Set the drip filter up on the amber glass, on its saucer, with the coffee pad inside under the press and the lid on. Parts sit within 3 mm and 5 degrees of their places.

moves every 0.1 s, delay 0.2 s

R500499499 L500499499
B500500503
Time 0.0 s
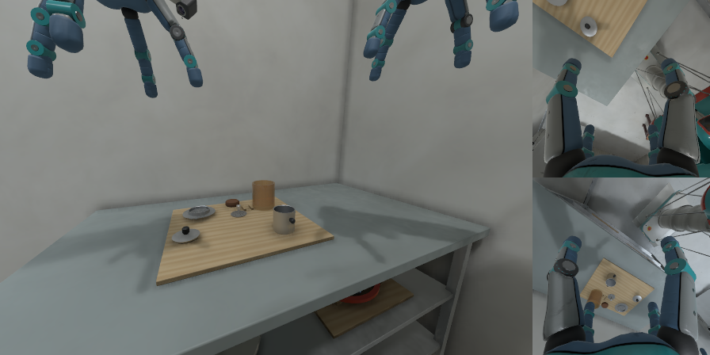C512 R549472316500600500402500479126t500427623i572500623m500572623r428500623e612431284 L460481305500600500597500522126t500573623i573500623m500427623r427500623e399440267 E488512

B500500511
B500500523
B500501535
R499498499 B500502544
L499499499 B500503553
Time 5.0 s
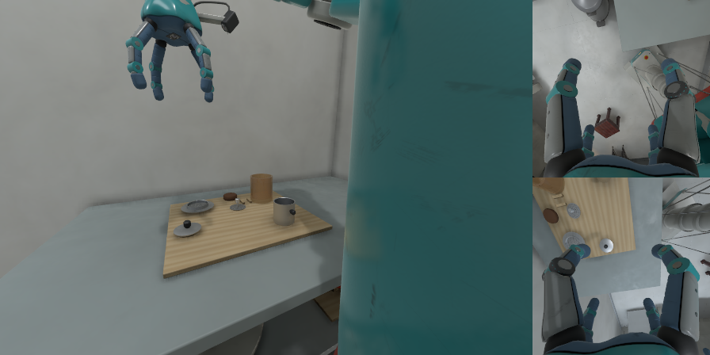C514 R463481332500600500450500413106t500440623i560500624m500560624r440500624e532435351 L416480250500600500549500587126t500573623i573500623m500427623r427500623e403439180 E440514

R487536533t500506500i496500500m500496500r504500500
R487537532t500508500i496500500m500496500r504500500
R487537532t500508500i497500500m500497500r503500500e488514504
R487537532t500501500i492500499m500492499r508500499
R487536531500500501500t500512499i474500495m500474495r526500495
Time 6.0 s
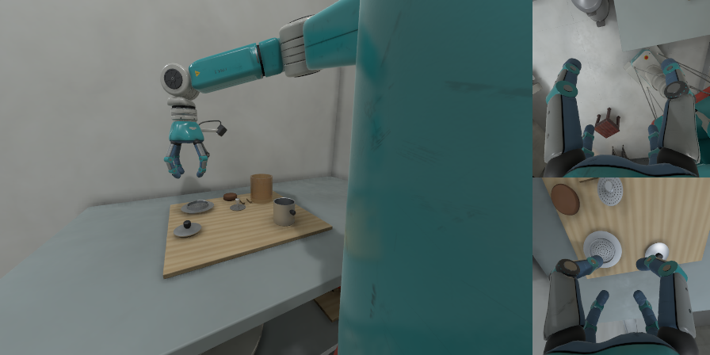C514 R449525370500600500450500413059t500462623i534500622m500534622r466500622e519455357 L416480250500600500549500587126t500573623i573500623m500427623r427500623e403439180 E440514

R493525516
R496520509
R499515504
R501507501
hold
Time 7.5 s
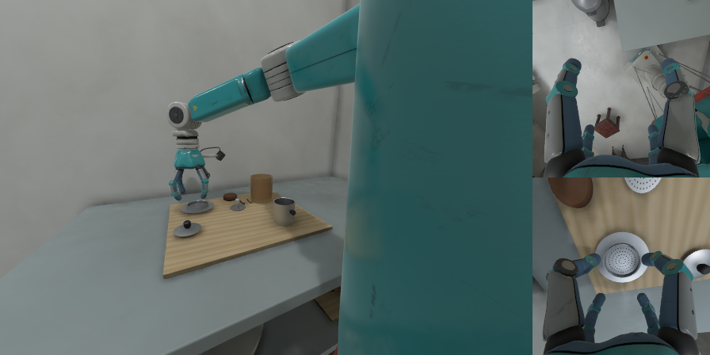C514 R445541380500600500450500413075t500456623i544500623m500544623r456500623e510467356 L416480250500600500549500587126t500573623i573500623m500427623r427500623e403439180 E440514

R510518501t500503500i496500500m500496500r504500500
R505515500t500499500i501500500m500501500r499500500
R501508499
hold
R501498500
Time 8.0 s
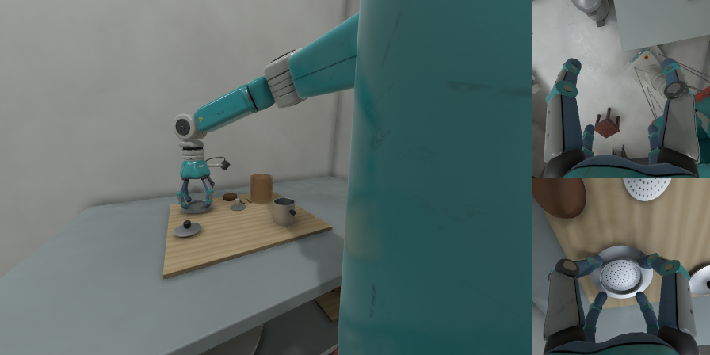C514 R448548380500600500450500413069t500458623i541500623m500541623r459500623e512470357 L416480250500600500549500587126t500573623i573500623m500427623r427500623e403439180 E440514

hold
Rt500504500i496500500m500496500r504500500
Rt500512500i488500500m500488500r512500500
Rt500512500
Rt500512500i488500500m500488500r512500500
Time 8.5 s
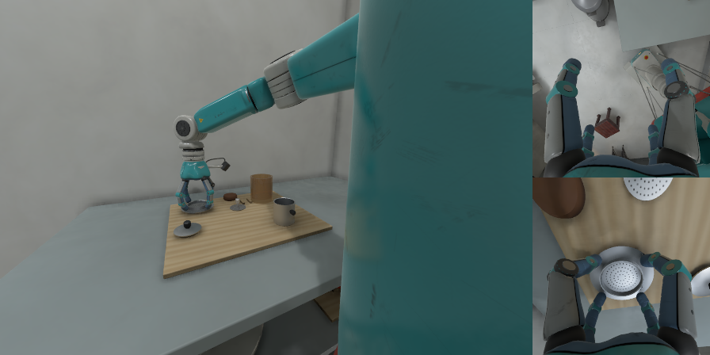C514 R448549380500600500450500413069t500458623i541500623m500541623r459500623e512470357 L416480250500600500549500587126t500573623i573500623m500427623r427500623e403439180 E440514

Rt500502499i496500499m500496499r504500499
Rt500506498i489500497m500489497r511500497
Rt500511496i483500494m500482494r517500494
hold
R501498499m500484495
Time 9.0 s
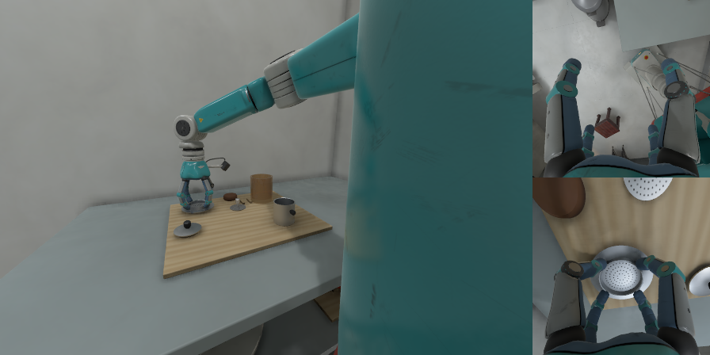C514 R448548380500600500450500413056t500465623i535500623m500535623r465500623e512470357 L416480250500600500549500587126t500573623i573500623m500427623r427500623e403439180 E440514

R501491500t500510498i485500496m500485496r515500496
R504485501t500503500i491500498m500492498r509500498
R512476505t500504499i489500497m500490497r510500497
R523471509t500505498i488500496m500489496r512500496
R531468513i487500496m500488496
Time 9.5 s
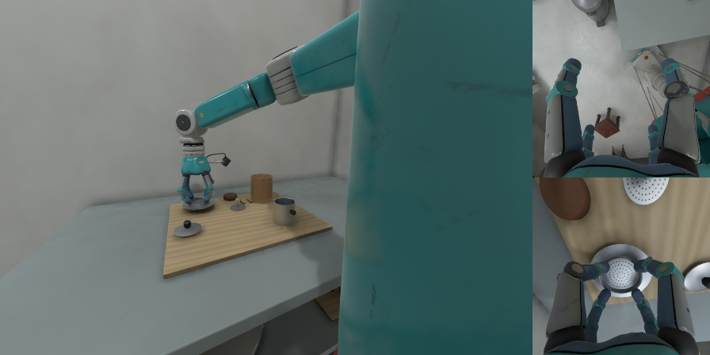C514 R449544381500600500450500413047t500470622i532500622m500531622r469500622e513468357 L416480250500600500549500587126t500573623i573500623m500427623r427500623e403439180 E440514

R536469515
R537469515
R538470515
R538470516
R538472516
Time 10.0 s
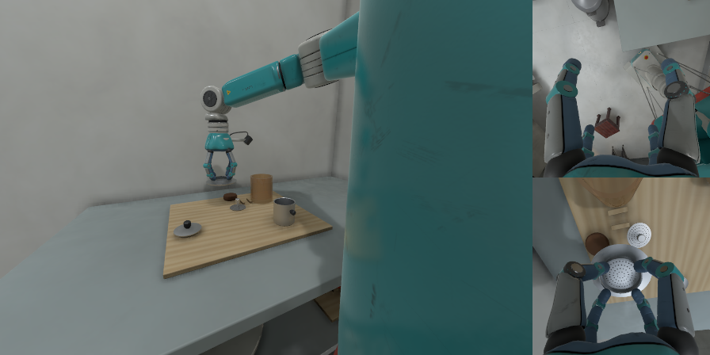C514 R465530387500600501450500413047t500470622i531500622m500531622r469500622e530459360 L416480250500600500549500587126t500573623i573500623m500427623r427500623e403439180 E440514

R536474515
R534477514
R529482512
R524486510
R517494507
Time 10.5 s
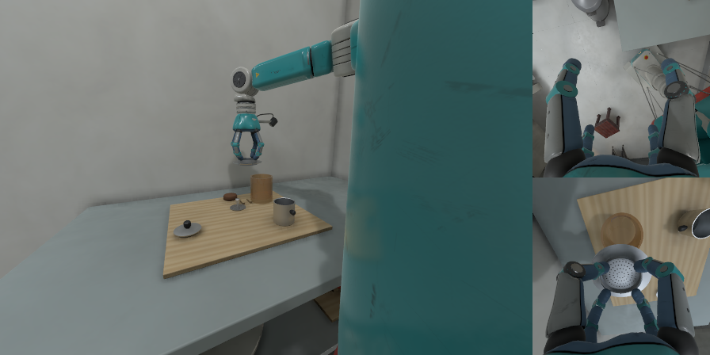C514 R486515396500600500450500413047t500470622i531500622m500531622r469500622e546454359 L416480250500600500549500587126t500573623i573500623m500427623r427500623e403439180 E440514

R511501504
R506502502
hold
hold
hold
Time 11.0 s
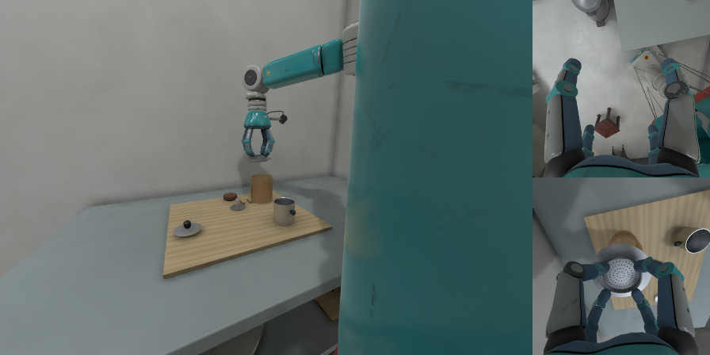C514 R493513399500600500450500413047t500470622i531500622m500531622r469500622e552454358 L416480250500600500549500587126t500573623i573500623m500427623r427500623e403439180 E440514

hold
hold
R500500499
hold
hold
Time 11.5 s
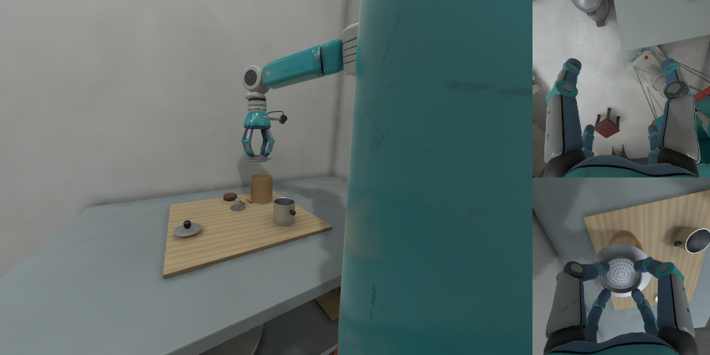C514 R493513399500600500450500413047t500470622i531500622m500531622r469500622e552454359 L416480250500600500549500587126t500573623i573500623m500427623r427500623e403439180 E440514

hold
R503505499
R506512498
R507516498e504500499
R507515498
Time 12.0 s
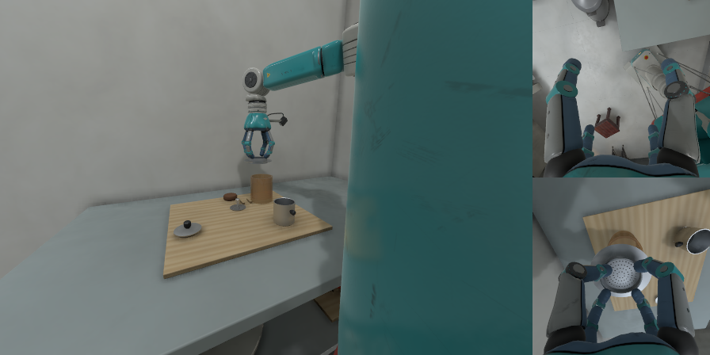C514 R493515399500600500450500413042t500475620i531500622m500531622r469500622e552454359 L416480250500600500549500587126t500573623i573500623m500427623r427500623e403439180 E440514

R505514498
R504514499
R503512499
R501509499
R501506499
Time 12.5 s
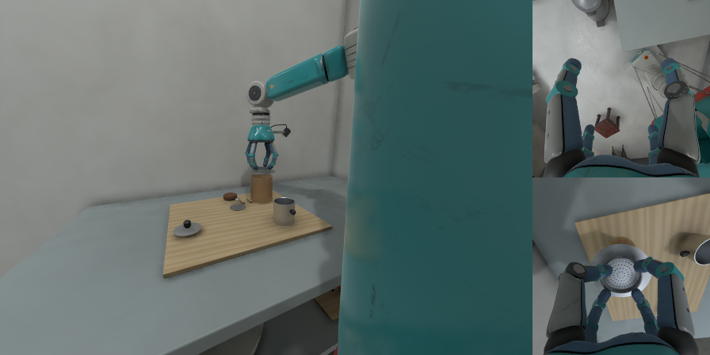C514 R496524398500600500450500413042t500475620i531500622m500531622r469500622e554455358 L416480250500600500549500587126t500573623i573500623m500427623r427500623e403439180 E440514

R501504500
hold
hold
R500499499
hold
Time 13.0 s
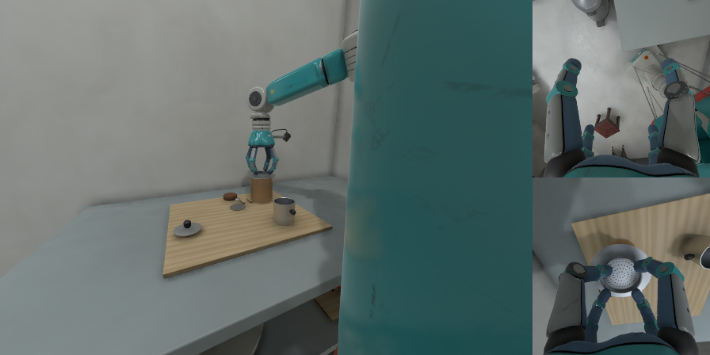C514 R496527398500600500450500413042t500475620i531500622m500530622r469500622e553456359 L416480250500600500549500587126t500573623i573500623m500427623r427500623e403439180 E440514

hold
hold
hold
hold
hold
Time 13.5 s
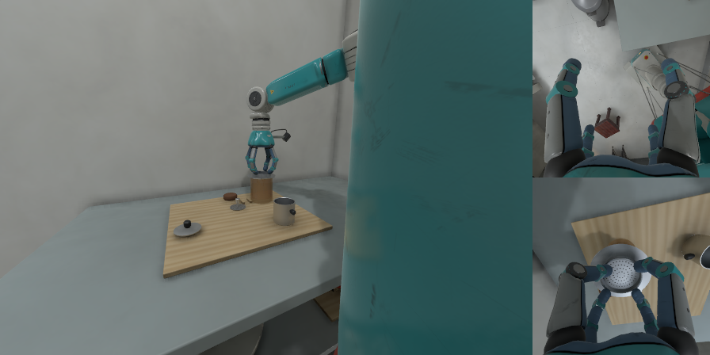C514 R496527398500600500450500413042t500475620i531500622m500530622r469500622e553456359 L416480250500600500549500587126t500573623i573500623m500427623r427500623e403439180 E440514

hold
hold
hold
hold
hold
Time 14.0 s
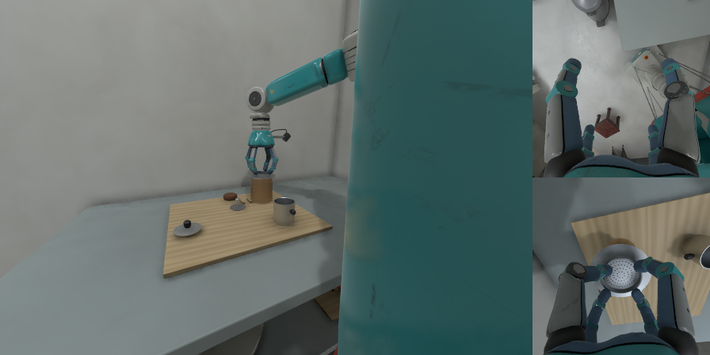C514 R496527398500600500450500413042t500475620i531500622m500530622r469500622e553456359 L416480250500600500549500587126t500573623i573500623m500427623r427500623e403439180 E440514

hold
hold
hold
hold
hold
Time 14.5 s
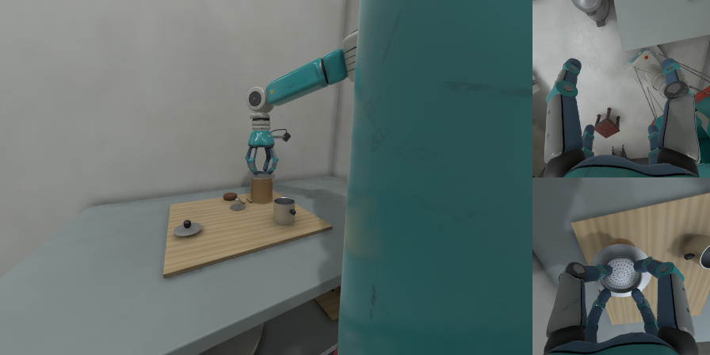C514 R496527398500600500450500413042t500475620i531500622m500530622r469500622e553456359 L416480250500600500549500587126t500573623i573500623m500427623r427500623e403439180 E440514

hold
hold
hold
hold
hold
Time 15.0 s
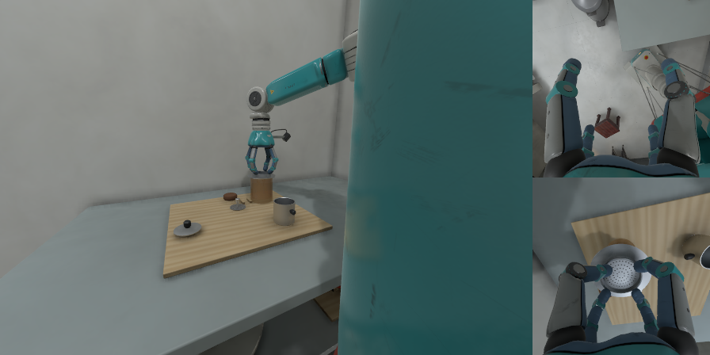C514 R496527398500600500450500413042t500475620i531500622m500530622r469500622e553456359 L416480250500600500549500587126t500573623i573500623m500427623r427500623e403439180 E440514

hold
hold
Rt500499500i488500496m500489496
Rt500495501i494500498m500495498r505500498
Rt500488502i504500500m500505500r496500500
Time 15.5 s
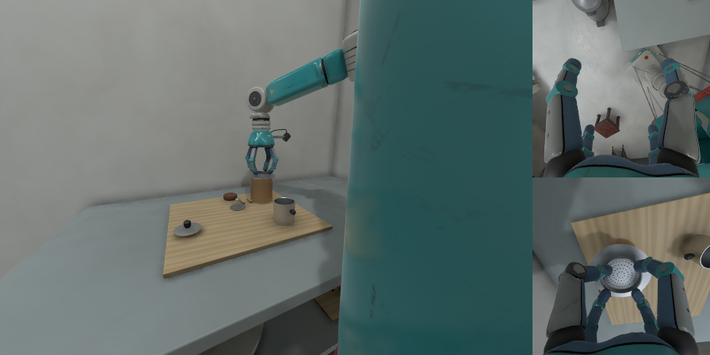C514 R496527398500600500450500413042t500475620i531500622m500530622r469500622e553456359 L416480250500600500549500587126t500573623i573500623m500427623r427500623e403439180 E440514

Rt500485503i509500501m500510501r490500501
Ri511500501m500511501r489500501
Rt500493501i508500501m500508501r492500501
hold
Ri501500500r499500500
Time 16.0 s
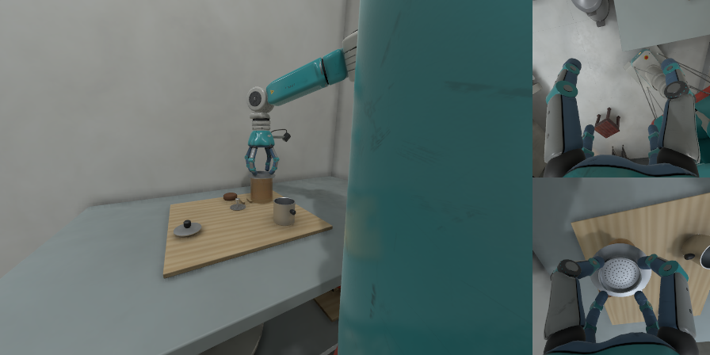C514 R496528398500600500450500413063t500461623i538500623m500537623r462500623e553456359 L416480250500600500549500587126t500573623i573500623m500427623r427500623e403439180 E440514

hold
hold
R501489498
R503480494500499500500
R508484479500498500500
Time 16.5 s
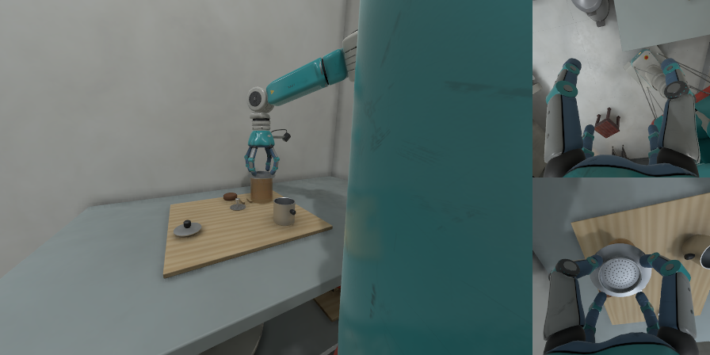C514 R496527398500600500450500413069t500458623i541500623m500541623r459500623e553456359 L416480250500600500549500587126t500573623i573500623m500427623r427500623e403439180 E440513

R514494462500497500500
R517501453500497500500
R518506451500498500500
R517509452499498500500
R515510456499497500500
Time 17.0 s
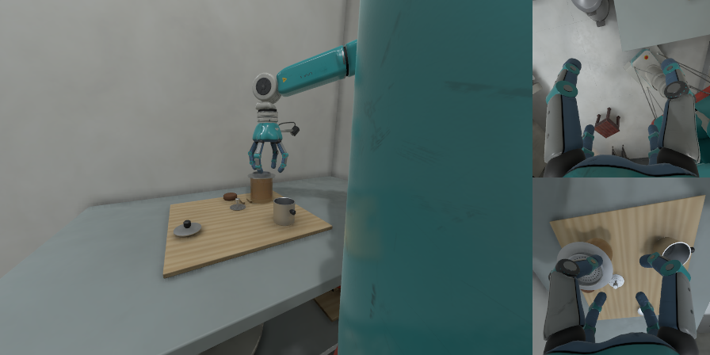C514 R502523381500600501454501411069t500458623i541500623m500541623r459500623e564453355 L416480250500600500549500587126t500573623i573500623m500427623r427500623e403439180 E440514

R513511463500497500500
R511512471500497499500
R507514482
R503513492499499500500
R501508497
